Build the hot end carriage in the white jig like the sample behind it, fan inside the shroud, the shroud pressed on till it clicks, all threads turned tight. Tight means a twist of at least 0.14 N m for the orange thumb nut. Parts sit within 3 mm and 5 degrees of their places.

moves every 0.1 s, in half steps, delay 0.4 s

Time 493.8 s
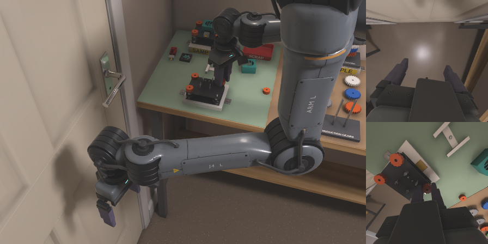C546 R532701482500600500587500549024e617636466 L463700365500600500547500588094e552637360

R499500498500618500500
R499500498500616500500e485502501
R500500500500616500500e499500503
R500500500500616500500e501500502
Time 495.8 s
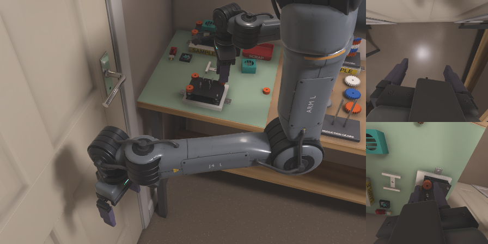C546 R532696482500600500535500406034e615636472 L463699364500600500547500588094e552637360

R500500500498384501500
R500500500498384501500
R500500500500382500500
R500500500500382500500
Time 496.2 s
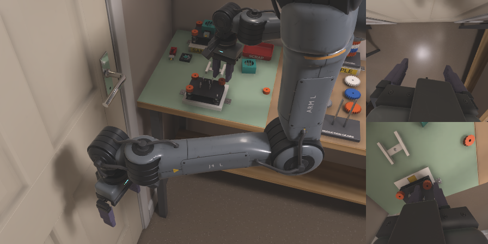C546 R532697482500600501595500469034e619635469 L463700365500600500547500588094e552637360

R500500500500384500500
R499500498500384500500
R500500500500384500500
R500500500500384500500
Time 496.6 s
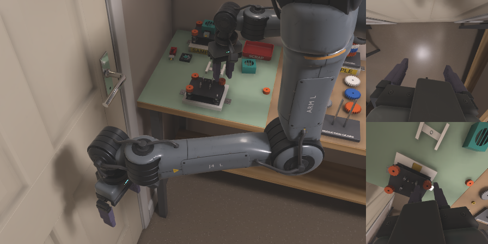C546 R532697482500600500583500555034e620635465 L463700365500600500547500588094e552637360

R500500500500382500500
R500500500500382500500
R500500500500384500500
R500500500500384500500
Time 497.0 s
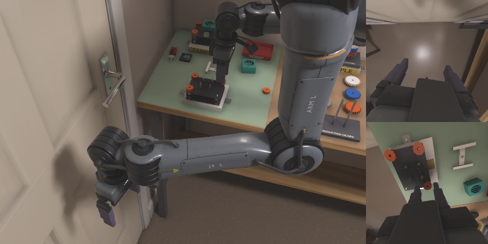C546 R532697482500600500510500599034e619635463 L463700365500600500547500588094e552637360

R498500501500384500500
R500500500500384500500
R500500500500384500500
R500500500500382500500
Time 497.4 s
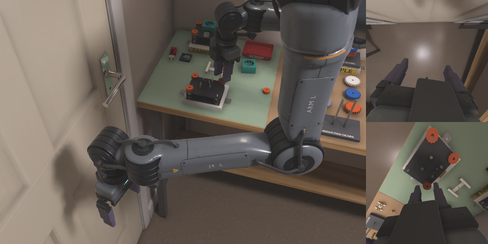C546 R532697482500600500428500570034e616636461 L463700365500600500547500588094e552637360

R500500500500382500500
R499500498500384500500e484502495
R500502500502388499500e497502504
R502518499502402499500e509502529
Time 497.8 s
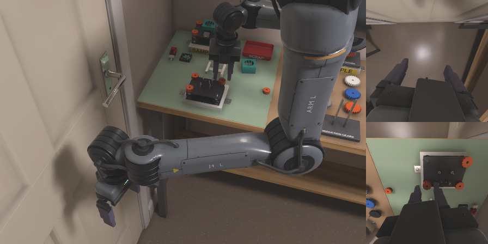C546 R532697482500600500401500488034e610636459 L463700365500600500547500588094e552637360

R500530500500426500486e509502556
R501522502500458500500e505500545
R500508500e501498515
hold
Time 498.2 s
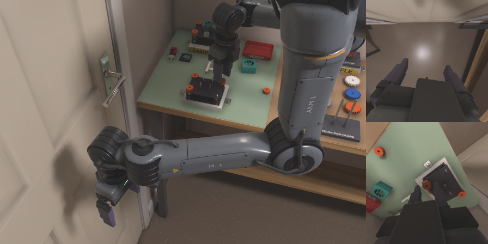C546 R531697482500600500445500417034e609637462 L463700365500600500547500588094e552637360

hold
hold
R499502498498500501495
hold
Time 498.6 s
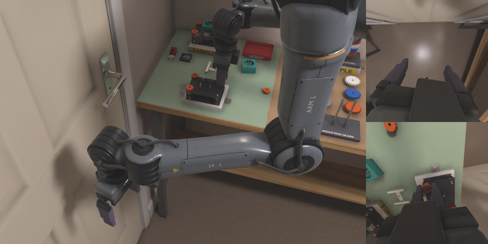C546 R532701482500600501469501405024e610637467 L463700365500600500547500588094e552637360

hold
R499502498500530500500
R499502498500564500500
R499502498498592501500
R499502498498610501500
R501502497500618500500
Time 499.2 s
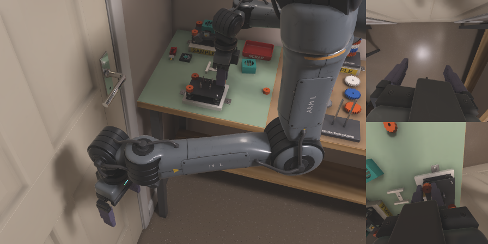C546 R531701482500600501461501408024e610637467 L463700365500600500547500588094e552637360

R499502498500618500500
R499502498498620501500
R499502498498620501500
R499502498500620500500
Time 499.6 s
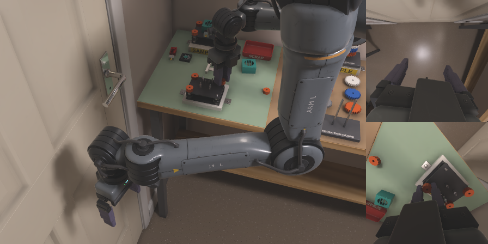C546 R532701482500600501408501461024e615636465 L463700365500600500547500588094e552637360

R499502498500620500500
R499502498501620502500
R497502499501620502500
R497502499498620501500
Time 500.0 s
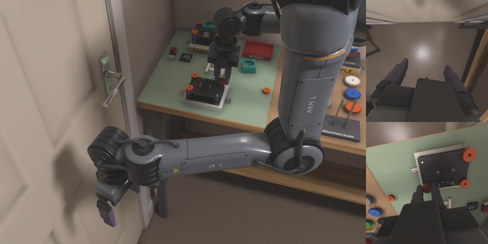C546 R532701482501600500412500548024e618636464 L463700365500600500547500588094e552637360

R497502499499620503500
R497502499501620502500
R497502499500620500500
R497502499500620500500
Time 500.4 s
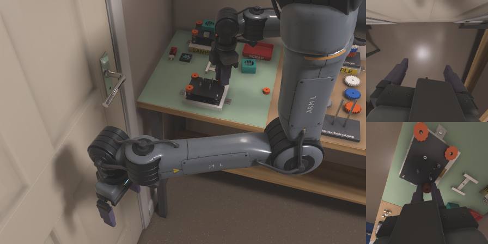C546 R532701482501600500482500598024e620635464 L463700365500600500547500588094e552637360

R497502499500618500500
R497502499500620500500
R498502501501620502500
R498502501500620500500
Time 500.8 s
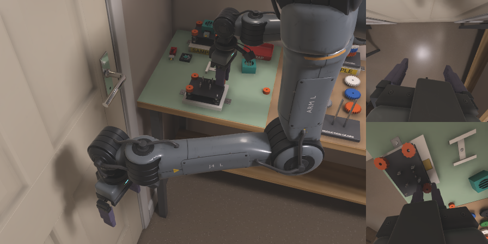C546 R532701482500600500566500575024e619636466 L463700365500600500547500588094e552637360

R498502501500620500500
R500502500500620500500e465504494
R500502500500620500500
R499502498500618500500e486502494
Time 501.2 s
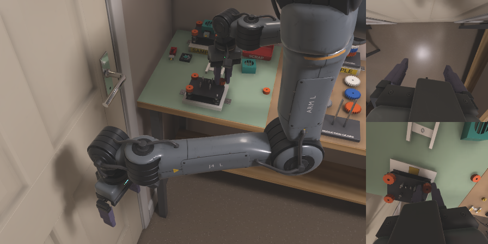C546 R532701482500600500600500496024e615636466 L463700365500600500547500588094e552637360

R499502498500618500500e500500496
R500502500500620500500e502500495
R502502499500616500500e498500496
R501502497500600500500e498500496
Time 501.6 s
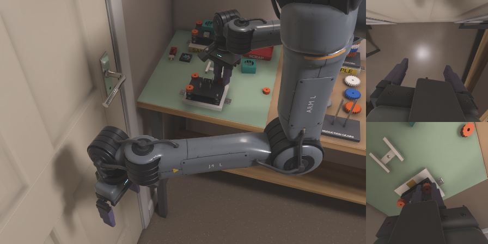C546 R531701482500600500559500420024e609637466 L463700365500600500547500588094e552637360

R501502497500578500510e501500497
R501502497500544500500
hold
hold
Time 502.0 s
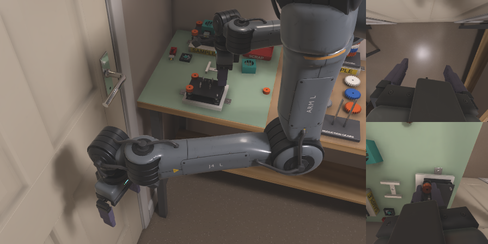C546 R531701482500600500480500402024e609637466 L463700365500600500547500588094e552637360

hold
hold
R498496501500496500500
R498482501500470500500
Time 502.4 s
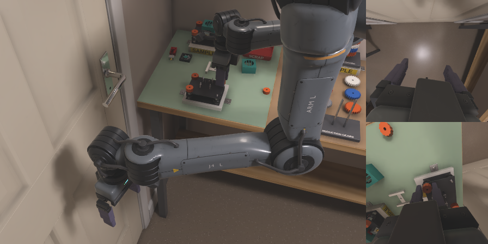C546 R532701482500600500461500408033e609637465 L463700365500600500547500588094e552637360

R501468502500440500500
R502474504500412500500
R500490500500392500500
R498500496500384500500
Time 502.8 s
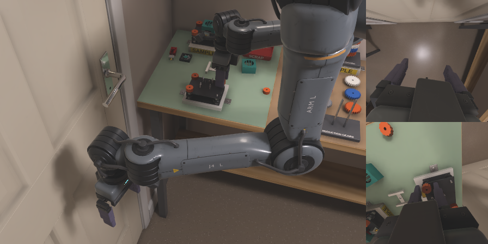C546 R531700482500600500471500404034e610637469 L463699364500600500547500588094e552637360

R500502500500384500500
R501500502500384500500
R500500500498384501500
R499500498498384501500
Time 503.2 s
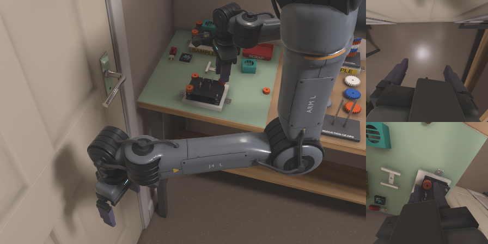C546 R531697482500600500546500411034e615636472 L463700365500600500547500588094e552637360

R499500498500384500500
R501500502500384500500
R500500500500384500500
R499500498500382500500
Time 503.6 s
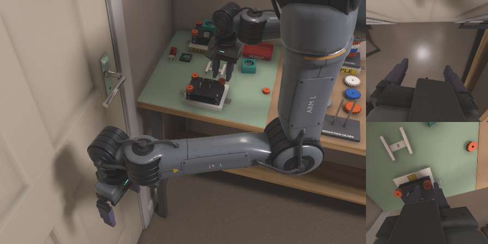C546 R531697482500600500595500469034e618636469 L463700365500600500547500588094e552637360

R500500500500382500500
R500500500500384500500
R500500500500384500500
R500500500500384500500
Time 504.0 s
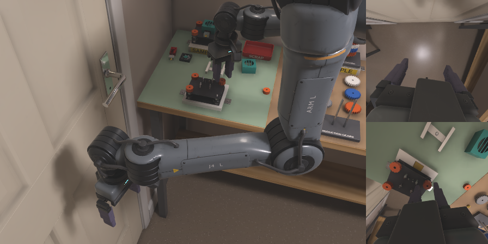C546 R531697482500600500577500564034e620635466 L463700365500600500547500588094e552637360

R500500500500384500500
R500500500500384500500
R500500500499384498500
R500500500499382498500
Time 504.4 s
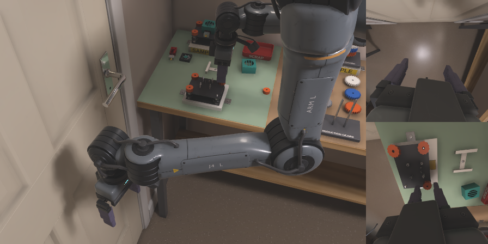C546 R531696482500600500499500600034e619635463 L463700365500600500547500588094e552637360

R499500498500382500500
R500500500500384500500e472504494
R500500500500384500500
R498500501500384500500
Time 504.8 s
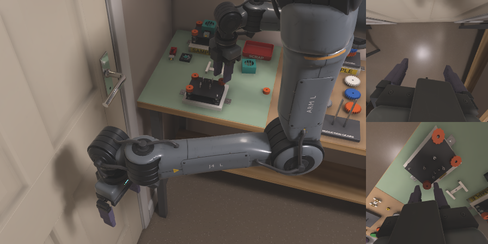C546 R531697482500600500421500561034e616636460 L463700365500600500547500588094e552637360

R502500499500384500500
R500500500500382500500e488500495
R500504500500386500500e502500504
R502520499500404500500e507502530
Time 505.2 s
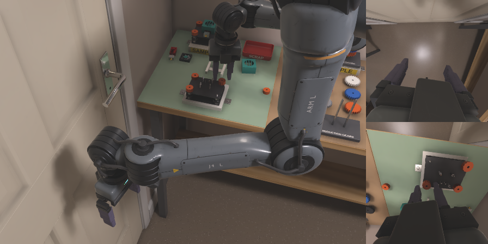C546 R532697482500600500403500477034e610636459 L463700365500600500547500588094e552637360

R500532500500426500486e508502559
R499522503500458500500e505500547
R500508500500486500500
hold
